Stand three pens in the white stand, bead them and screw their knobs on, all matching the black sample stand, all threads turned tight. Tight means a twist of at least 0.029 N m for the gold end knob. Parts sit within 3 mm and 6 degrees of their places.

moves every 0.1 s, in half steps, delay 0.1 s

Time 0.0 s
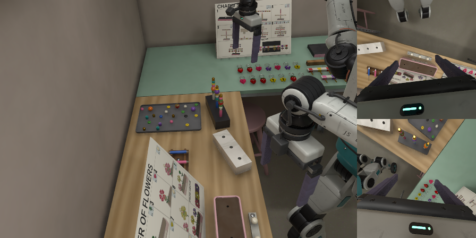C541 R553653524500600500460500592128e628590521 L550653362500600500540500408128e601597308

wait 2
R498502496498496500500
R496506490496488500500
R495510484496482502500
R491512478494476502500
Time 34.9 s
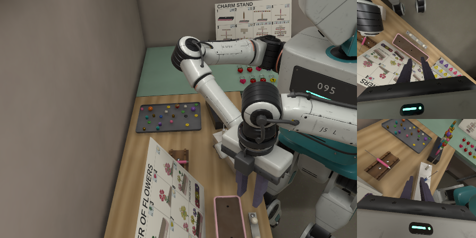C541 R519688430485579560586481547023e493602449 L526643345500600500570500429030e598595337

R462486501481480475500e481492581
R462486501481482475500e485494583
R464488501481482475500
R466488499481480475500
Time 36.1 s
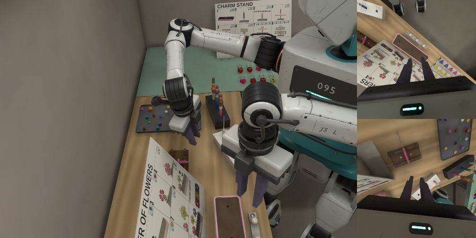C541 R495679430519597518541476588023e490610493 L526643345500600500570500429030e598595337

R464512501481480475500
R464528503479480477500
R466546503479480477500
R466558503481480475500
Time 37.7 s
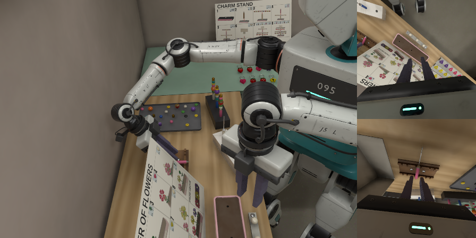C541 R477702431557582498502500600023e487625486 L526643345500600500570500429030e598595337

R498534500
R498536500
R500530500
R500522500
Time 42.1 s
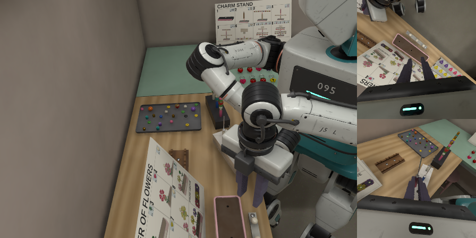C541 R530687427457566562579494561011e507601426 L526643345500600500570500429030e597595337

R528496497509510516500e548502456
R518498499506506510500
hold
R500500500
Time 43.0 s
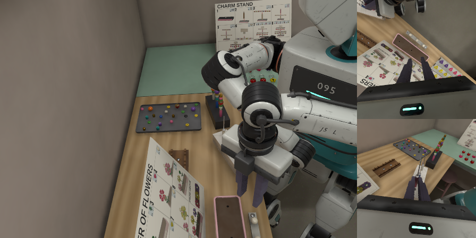C541 R535686427455557569583500555011e517602416 L526643345500600500570500429030e598595337

R502532498
R500532500
R500534500
R500534500
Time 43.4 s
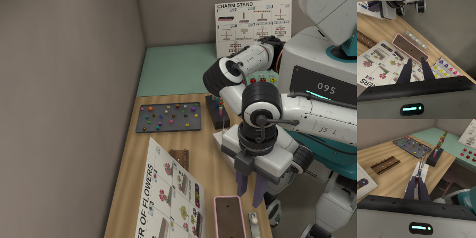C541 R535693427455556569583500555011e518608413 L526643345500600500570500429030e598595337

R500534500
R500530500
R500518500
hold
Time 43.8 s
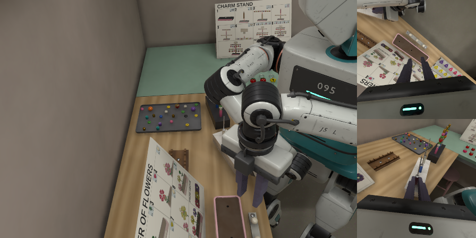C541 R535700427455556569583500555011e519613412 L526643345500600500570500429030e598595337

hold
R500500500500500500519
hold
hold
hold
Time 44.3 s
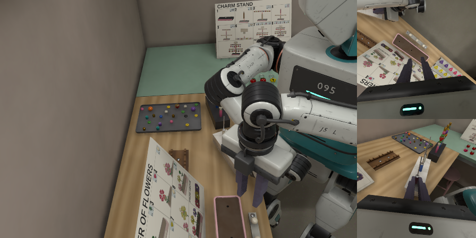C541 R535700427455557569583500555016e519613412 L526643345500600500570500429030e598595337

hold
hold
R502498498
R511488484
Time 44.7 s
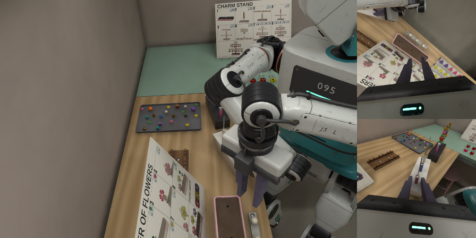C541 R535700427455557569583500555030e519613412 L526643345500600500570500429030e598595337

R519474471
R524452459
R524432457498500500500
R505416478494502498500e499434520
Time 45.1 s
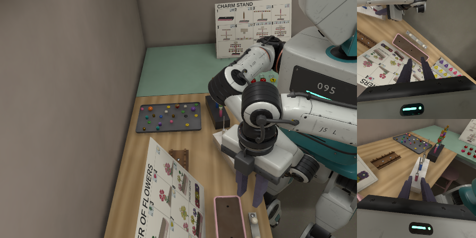C541 R540692420455557569583500555030e523608410 L526643345500600500570500429030e598595337

R482408503492502496500e488402546
R471406517490502496500e492386562
R471406519490502496500e495394570
R469404521492502496500e497404578
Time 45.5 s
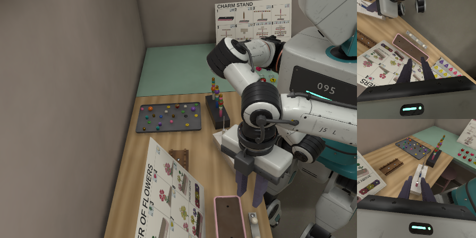C541 R536672420457563565584501554030e521585423 L526643345500600500570500429030e598595337

R465408523492502494500e499416586
R455426530490502494500e480440595
R443448538488504494500e460468605
R432484543482504489500e444492612
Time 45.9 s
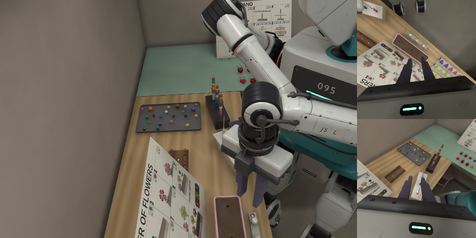C541 R527654426461570560585502553030e516571445 L526643345500600500570500429030e598595337

R428516545476504487500
R426536545476506487500
R426546545476506487500
R426548545476504489500
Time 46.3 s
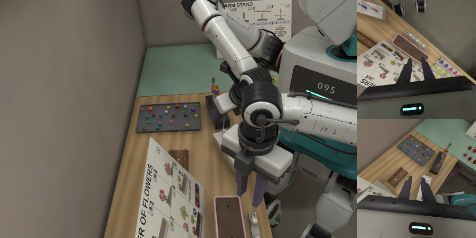C541 R511658436472583548587501549030e502578473 L526643345500600500570500429030e598595337

R424548547478504489500
R424546547478504489500
R424546545476504489500
R424546543476504489500e502612614
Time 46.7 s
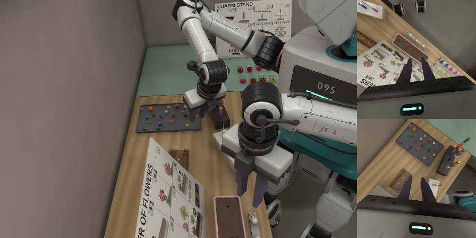C541 R497668445481592535589501546030e497590494 L526643345500600500570500429030e598595337

R424546545478504489500e512620601
R422546547478504489500
R422546547478504491500
R424544545478504491500
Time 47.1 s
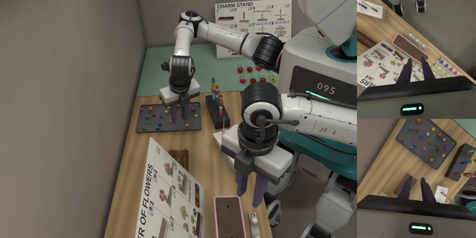C541 R478679456492598515590500543030e502618520 L526643345500600500570500429030e598595337

R428540543478504491500
R443532536484504493500
R459522524490502496500
R478510511494502498500
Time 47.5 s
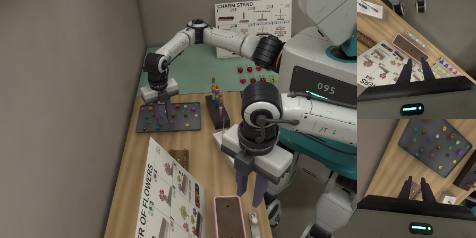C541 R466687464499600502592500540030e506625526 L526643345500600500570500429030e598595337

hold
hold
hold
hold
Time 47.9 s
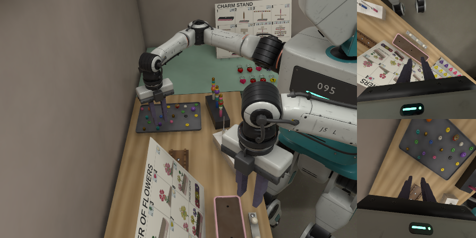C541 R463688466500600500592500540030e507626527 L526643345500600500570500429030e598595337

B496500501
B485500504
B469500509
B456499513
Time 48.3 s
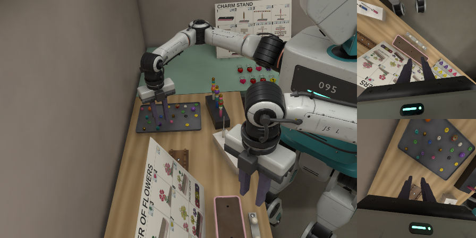C541 R467688468500600500591500541030e510626530 L531643348501600500571500430030e603595341

B447499516
B445499516
B449500515
B459500513
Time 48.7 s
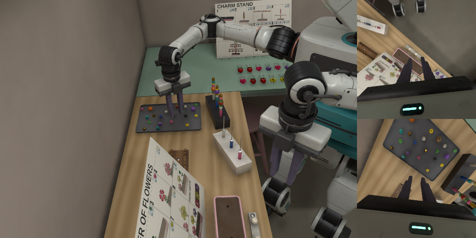C541 R483688478500600500589500545030e522626541 L553643362500600500574500433030e624595358

B473500509
B489499504
hold
hold
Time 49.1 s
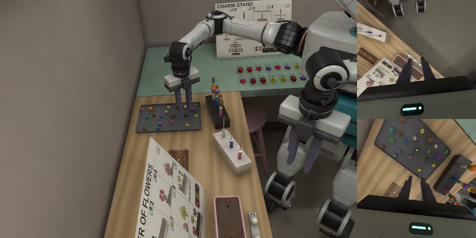C541 R487688481500600500588500547030e526626545 L559643366500600500576500434030e631595363

hold
hold
hold
hold
hold
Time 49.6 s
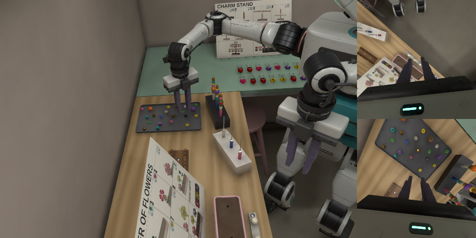C541 R487688480500600500589500547030e525626545 L558643365500600500576500434030e631595363

R489508514500504500495
R477518531500510500500
R464528549500516500500
R454536562500520500500
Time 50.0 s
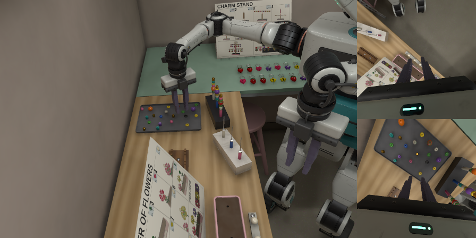C541 R482691487500600500592500540030e527628547 L558643365500600500575500434030e631595363

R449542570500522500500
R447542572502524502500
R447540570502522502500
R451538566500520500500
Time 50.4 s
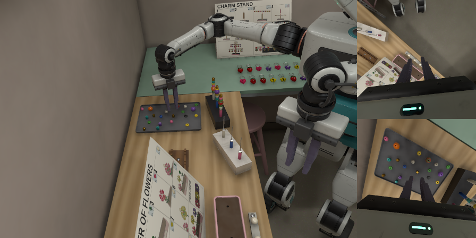C541 R472699500500600500597500526025e529630549 L558643365500600500575500434030e631595363

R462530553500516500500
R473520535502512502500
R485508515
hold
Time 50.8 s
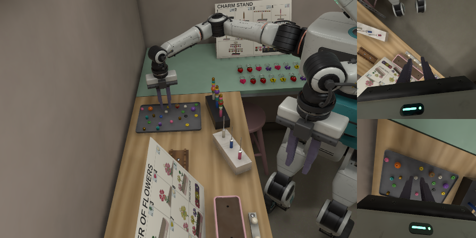C541 R465705510501600500599499515025e529629548 L559643365500600500576500434030e631595363

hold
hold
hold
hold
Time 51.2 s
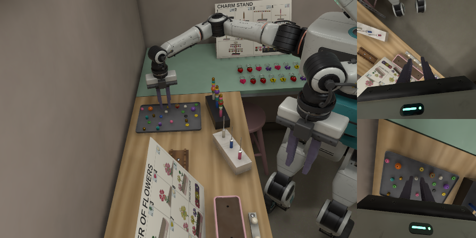C541 R464705510500600500599500515025e529629549 L559643365500600500576500434030e631595363

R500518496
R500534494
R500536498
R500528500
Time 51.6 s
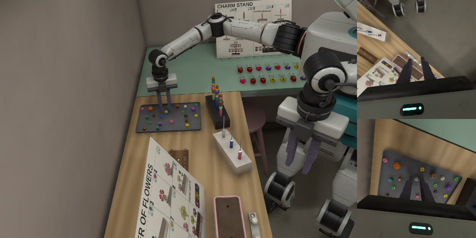C541 R464711510500600500599500515025e528628547 L558643365500600500576500434030e631595363

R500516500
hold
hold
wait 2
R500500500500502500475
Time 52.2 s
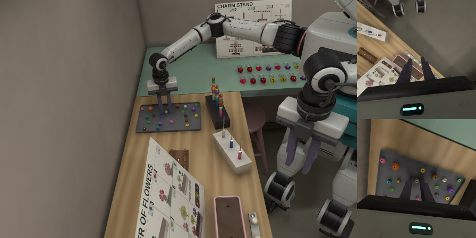C541 R464713510500600500599500515025e527628547 L559643365500600500575500434030e631595363

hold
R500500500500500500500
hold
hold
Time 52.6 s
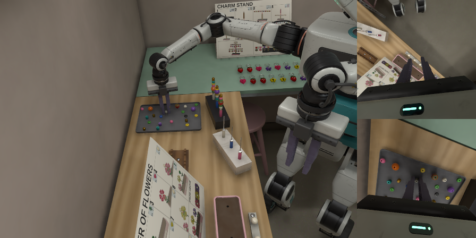C541 R464713510500600500599500515014e527628547 L559643365500600500576500434030e631595363

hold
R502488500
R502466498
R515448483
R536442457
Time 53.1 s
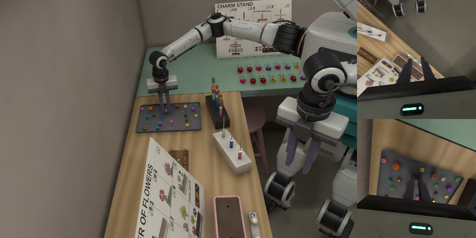C541 R465708509500600500599500514014e529629549 L558643365500600500576500434030e631595363

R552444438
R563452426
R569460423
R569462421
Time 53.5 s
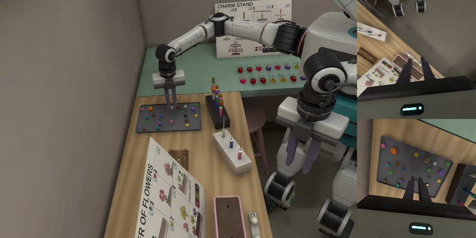C541 R475697497499600500599501514014e529629549 L559643365500600500576500434030e631595363

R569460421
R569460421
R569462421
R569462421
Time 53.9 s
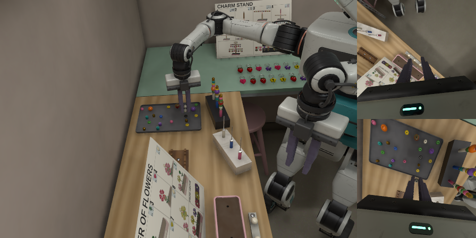C541 R492687478499600501599501514014e525624544 L559643365500600500576500434030e631595363

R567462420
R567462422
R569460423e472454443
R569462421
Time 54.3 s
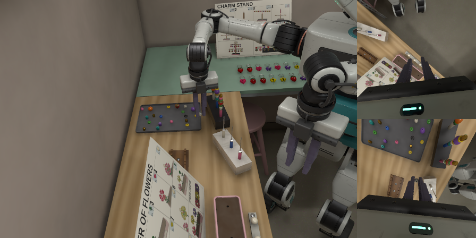C541 R505680463499600501599500514014e519619536 L559643365500600500576500434030e631595363

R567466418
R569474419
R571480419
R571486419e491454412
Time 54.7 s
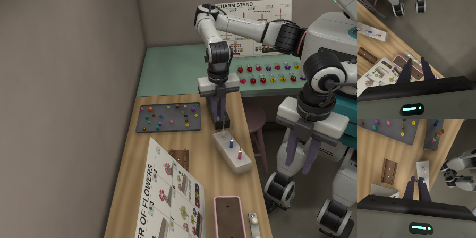C541 R522672443500600501599500514014e513606514 L558643365500600500576500434030e631595363

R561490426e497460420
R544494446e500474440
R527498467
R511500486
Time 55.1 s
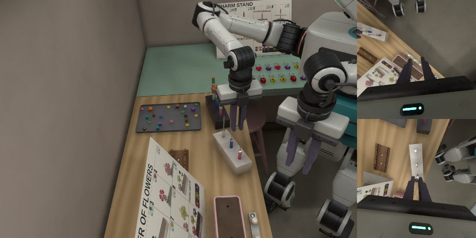C541 R534670429500600501599500515014e513599500 L559643365500600500575500434030e631595363

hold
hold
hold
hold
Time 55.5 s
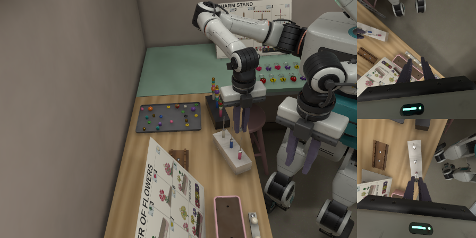C541 R535670428500600500599500515014e513599500 L559643365500600500575500434030e631595363

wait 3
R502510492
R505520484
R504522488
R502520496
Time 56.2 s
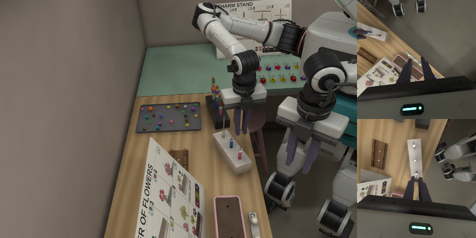C541 R535672427500600500599500514014e513600498 L559643365500600500576500434030e631595363

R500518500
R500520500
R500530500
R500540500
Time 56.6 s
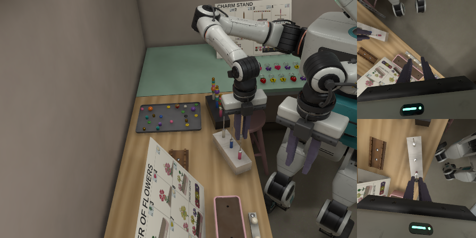C541 R536678426500600500599500515014e512602497 L559643365500600500576500434030e631595363

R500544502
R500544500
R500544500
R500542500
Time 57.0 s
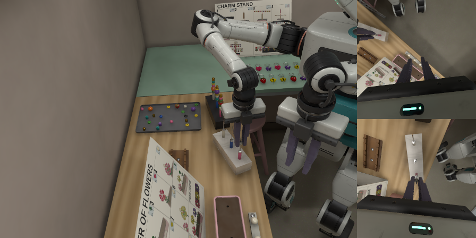C541 R536687426500600500599500514014e511606495 L559643365500600500575500434030e631595363

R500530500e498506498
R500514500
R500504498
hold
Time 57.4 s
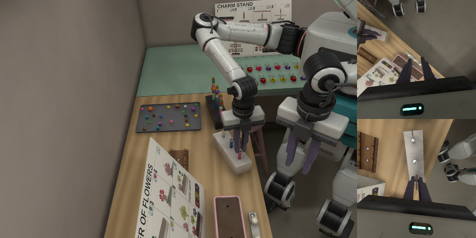C541 R536693426500600500599500515014e511607495 L559643365500600500576500434030e631595363

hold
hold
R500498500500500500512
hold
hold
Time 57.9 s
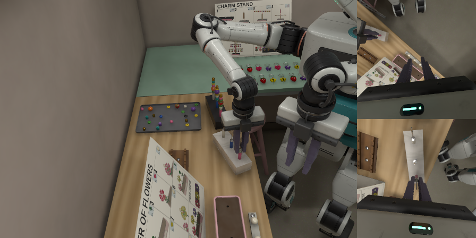C541 R536693426500600500599500515014e511607495 L559643365500600500576500434030e631595363

hold
R500490500
R500470500
R500442500
